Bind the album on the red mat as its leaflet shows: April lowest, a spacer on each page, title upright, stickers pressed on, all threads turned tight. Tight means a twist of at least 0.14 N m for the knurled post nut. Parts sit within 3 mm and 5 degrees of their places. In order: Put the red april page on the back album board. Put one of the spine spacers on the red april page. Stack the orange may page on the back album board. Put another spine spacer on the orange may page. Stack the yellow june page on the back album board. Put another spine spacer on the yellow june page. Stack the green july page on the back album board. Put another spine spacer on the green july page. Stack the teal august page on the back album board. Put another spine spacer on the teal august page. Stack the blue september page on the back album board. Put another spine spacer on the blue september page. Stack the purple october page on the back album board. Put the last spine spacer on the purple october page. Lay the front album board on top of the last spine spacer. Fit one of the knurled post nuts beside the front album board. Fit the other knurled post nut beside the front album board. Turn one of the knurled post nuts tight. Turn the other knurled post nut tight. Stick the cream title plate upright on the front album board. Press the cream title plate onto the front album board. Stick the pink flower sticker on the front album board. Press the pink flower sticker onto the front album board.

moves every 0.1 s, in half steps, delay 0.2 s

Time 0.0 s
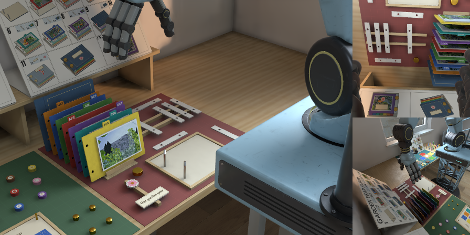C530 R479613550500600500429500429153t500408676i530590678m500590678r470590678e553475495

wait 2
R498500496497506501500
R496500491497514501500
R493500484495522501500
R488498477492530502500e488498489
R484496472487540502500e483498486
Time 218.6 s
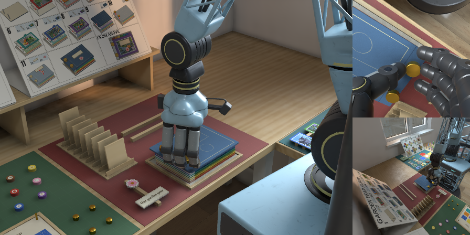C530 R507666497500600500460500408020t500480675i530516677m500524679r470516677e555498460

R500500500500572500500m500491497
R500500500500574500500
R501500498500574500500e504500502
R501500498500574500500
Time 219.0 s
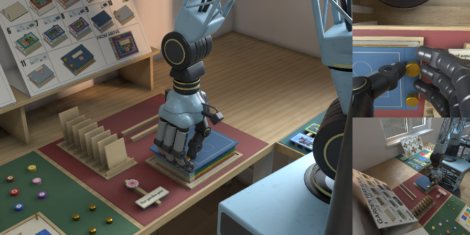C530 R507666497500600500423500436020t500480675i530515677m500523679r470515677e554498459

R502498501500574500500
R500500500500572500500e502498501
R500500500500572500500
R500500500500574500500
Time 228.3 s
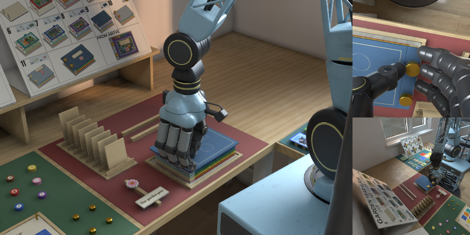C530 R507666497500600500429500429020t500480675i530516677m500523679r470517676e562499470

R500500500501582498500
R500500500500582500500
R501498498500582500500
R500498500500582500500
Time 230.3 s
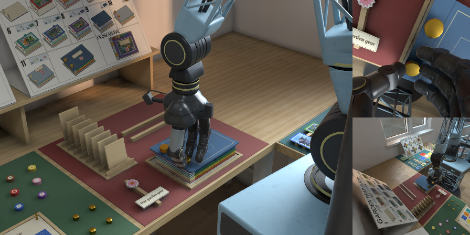C530 R506666496500600500546500589020t500479675i530516677m500523679r470517677e555498461

R500500500500580500500
R499500502500578500500
R499500502500576500500
R500500500500574500500e499500502
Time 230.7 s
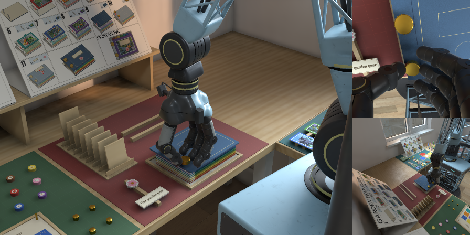C530 R506666496501600499587500549020t500480675i530516677m500523679r470516677e554498459

R500500500500574500500
R501500503500574500500e503498503
R500500500500574500500
R501500503500562500500
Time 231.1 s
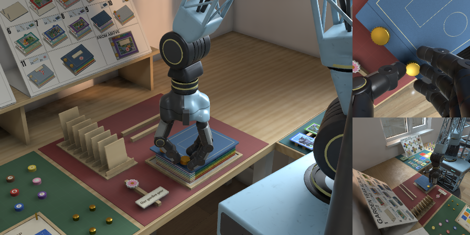C530 R506666496500600499600500492020t500480675i530516677m500523679r470516676e553498459

R500500500500534500500
hold
Ri500499500m500490497
hold
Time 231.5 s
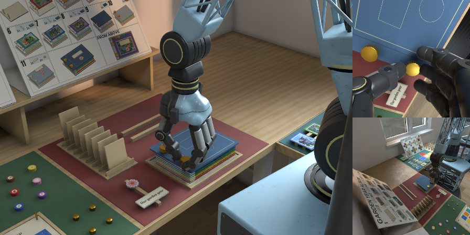C530 R506666496500600499591499458020t500480675i530516677m500523679r470516676e553498459

Rt500505498m500492497
R500500500500496500500t500502499m500497499
R500500500500494500500t500499500i500501500m500501500
R500500500500492500500i500502500r500501500
R500500500500486500500t500499500m500501500r500502500
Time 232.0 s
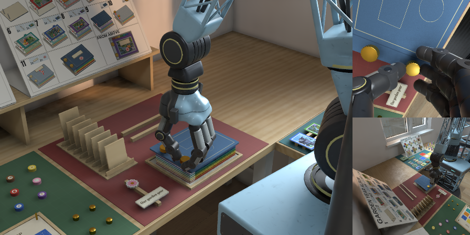C530 R506666496500600499592499460021t500479675i530515677m500524679r470516676e553498458

R500500500500458500500t500499500i500502500m500501500
R501500498500428500500t500497500i500504500m500503500r500504500
R501500498500410500500t500493500i500508501m500505500r500507501
R501500498500404500500t500492500i500510501m500505499r500509501
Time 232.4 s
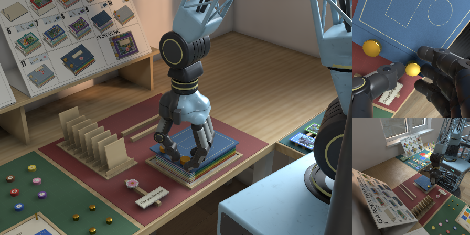C530 R506666496501600499599499487025t500478675i530518677m500526679r470518676e553498459

R501500498500404500500m500502499r500508501
R501500498500404500500
R501500498500404500500i500502500
R500500500500404500500r500502500
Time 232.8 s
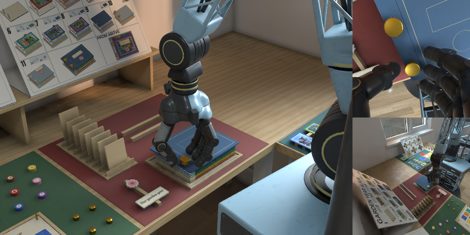C530 R506666496501600500585499552036t500470676i530527678m500529678r470527678e555498461

R503500499500406500500m500499500
R503498499500408500500
R503498499500410500500
R500500500498410499500
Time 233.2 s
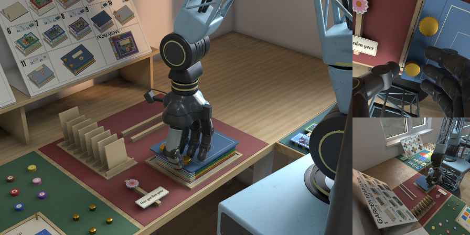C530 R506666496501600500542499591036t500470676i530528678m500529678r470528678e556498462

R502502501498408499500
R502500501499408502500e512500518
R502498501499410502500
R502500501500410500500
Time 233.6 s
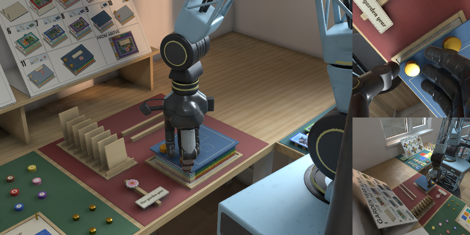C530 R506666496501600500471500596036t500470676i530528678m500528678r470529678e558498465

R500502500500410500500
R502500501500408500500
R501498503500408500500
R501500503500406500500
